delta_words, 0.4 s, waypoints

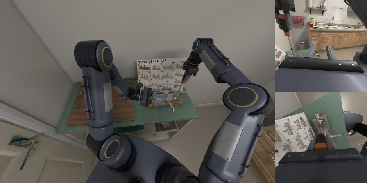R 319 461 476, 0 100 0, -18 0 -98, 29. L 146 485 318, 98 5 -21, -21 0 -98, 36. Base. Head 25 52. Camera 1584, 0 79 62, 100 0 0

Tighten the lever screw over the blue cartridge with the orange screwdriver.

R right 2 up 1 near 1 ccw 48 close 28 L right 0 tipaway 0 B500500500
